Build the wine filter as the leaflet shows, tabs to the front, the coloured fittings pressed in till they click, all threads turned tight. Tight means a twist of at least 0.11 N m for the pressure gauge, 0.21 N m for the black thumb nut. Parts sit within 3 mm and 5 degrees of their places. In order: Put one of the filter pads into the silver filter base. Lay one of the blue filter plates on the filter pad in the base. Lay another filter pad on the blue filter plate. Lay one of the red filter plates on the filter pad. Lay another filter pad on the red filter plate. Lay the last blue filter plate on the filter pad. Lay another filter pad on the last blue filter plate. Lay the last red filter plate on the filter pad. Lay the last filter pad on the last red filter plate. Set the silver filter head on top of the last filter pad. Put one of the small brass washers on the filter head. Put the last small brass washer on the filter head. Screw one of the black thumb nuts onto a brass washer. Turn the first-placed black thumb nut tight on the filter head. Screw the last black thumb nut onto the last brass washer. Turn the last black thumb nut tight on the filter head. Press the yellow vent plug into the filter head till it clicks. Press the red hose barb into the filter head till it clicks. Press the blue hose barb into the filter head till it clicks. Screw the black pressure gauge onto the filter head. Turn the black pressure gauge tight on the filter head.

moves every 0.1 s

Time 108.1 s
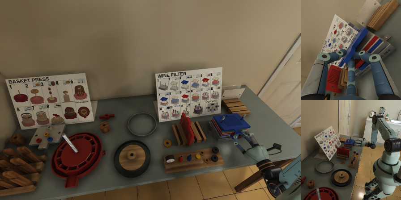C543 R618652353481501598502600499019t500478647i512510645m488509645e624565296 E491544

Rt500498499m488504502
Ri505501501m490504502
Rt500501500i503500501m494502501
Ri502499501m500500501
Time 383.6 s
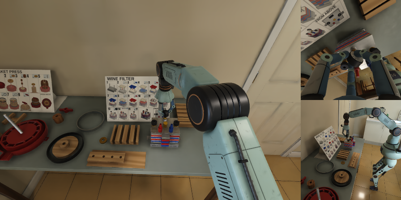C539 R522633391503600496548495412017t500486646i515509646m485510646e539551311 E501540

Rt500495500i504502500m496502500
Rt500480500i514508500m485508500
Rt500483501i514508500
Ri509505500m492505500
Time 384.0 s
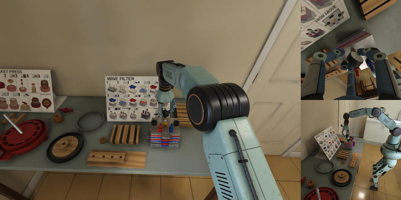C539 R522633391503600496548495413044t500470646i525515646m474515646e539551311 E501540

hold
hold
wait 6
R501500497
R503500495501500500500
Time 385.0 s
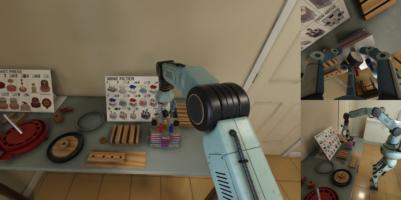C539 R522633391503600496548495413050t500467647i529517646m471517646e539550311 E501540

R504500493503500501500
R503499493504498503500
R502499495502488503500
R501500499501478501500
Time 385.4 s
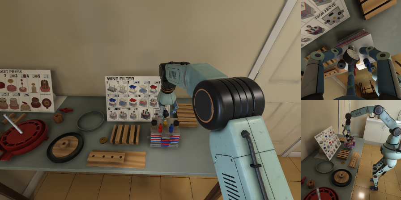C539 R523632389500600500555500416050t500467647i529517646m471517646e541544308 E501540

R500501501500472500500
R500500500500471500500
R500500500500471500500
R500499500500472500500
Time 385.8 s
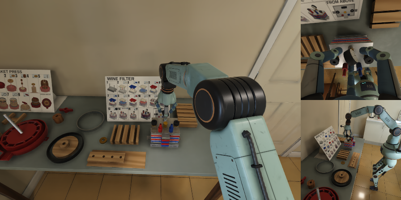C539 R523633389500600500585500447050t500467647i529517646m471517646e541544307 E501540

R500500500500472500500
R500500500500471500500
R500500500500471500500
R500500500500472500500
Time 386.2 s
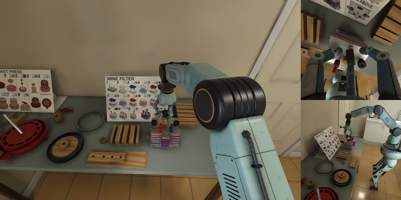C539 R523633389500600500599500487050t500467647i529517646m471517646e541544307 E501540

R500500500499472500500
R500500500499471500500
R500500500500471501500
R500500500500471501500
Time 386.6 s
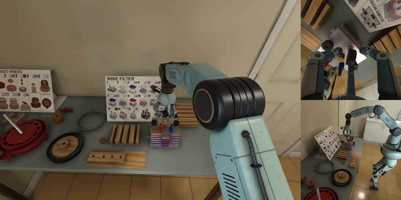C539 R523633389500600500595500531050t500467647i529517646m471517646e541544307 E501540

R500500500500472500500
R500500500500471500500
R500500500500471500500
R500500500500471500500
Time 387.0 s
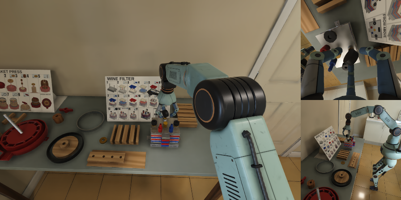C539 R523633389500600500573500568050t500467647i529517646m471517646e541544307 E501540

R500500500500471500500
R500500500500471500500
R500500500500472500500
R500500500500472500500
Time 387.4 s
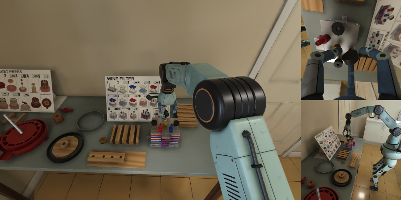C539 R523633389500600500538500592050t500467647i529517646m471517646e541544307 E501540

R500500500500471500500
R500500500499471500500
R500500500499472500500
R500500500500471500500
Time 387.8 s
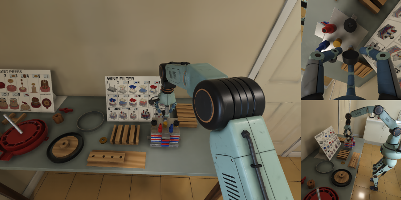C539 R523633389500600500496500600050t500467647i529517646m471517646e541544307 E501540

R500500500500471500500
R500500500500472500500
R500500500500472500500
R500500500500471500500
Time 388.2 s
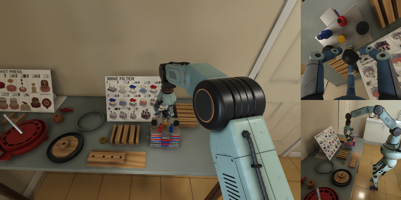C539 R523633389500600500454500589050t500467647i529517646m471517646e541544307 E501540

R500500500500471500500
R500500500500472500500
R500500500500472500500
R500500500500471500500
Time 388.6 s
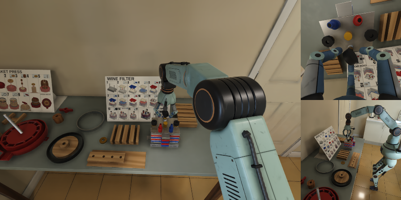C539 R523633389500600500421500561050t500467647i529517646m471517646e541544307 E501540

R500500500499471500500
R500500500499472500500
R500500500500471500500
R500500500500471500500
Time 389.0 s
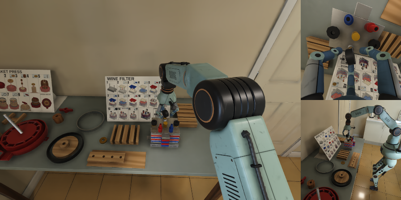C539 R523633389500600500402500521050t500467647i529517646m471517646e541544307 E501540

R500500500500471500500
R500500500500472501500
R500500500500471501500
R500500500500471500500
